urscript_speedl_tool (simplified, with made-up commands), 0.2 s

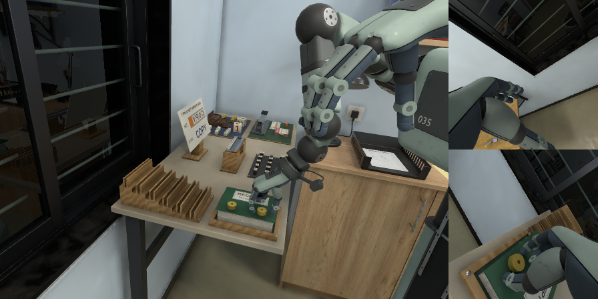R 135 428 607, 0 100 0, -100 0 0, 21, tips 13 16 104, 12 63 105, 5 36 62, -9 34 55. L 132 70 252, 0 100 0, 99 0 15, 81, tips 13 10 103, 18 -89 104, 3 -89 105, -11 -90 102. Base. Camera 1315, 3 40 92, 100 -8 0

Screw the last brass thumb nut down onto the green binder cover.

right: speedl(in_tool([-0.005, -0.005, 0.000, 0.03, -0.01, -1.32]), a=5)
right: rq_move(185)
right: set_thumb([0.000, 0.000, 0.000])
right: set_index([0.000, 0.000, 0.000])
right: set_middle([0.000, -0.003, 0.005])
right: set_ring([0.000, 0.000, 0.000])
left: speedl(in_tool([0.000, 0.000, 0.000, 0.00, 0.00, 0.00]), a=5)
left: rq_move(0)
left: set_thumb([0.000, 0.000, 0.000])
left: set_index([0.000, 0.000, 0.000])
left: set_middle([0.000, 0.000, 0.000])
left: set_ring([0.000, 0.000, 0.000])
set_base([0.000, 0.000, 0.00])
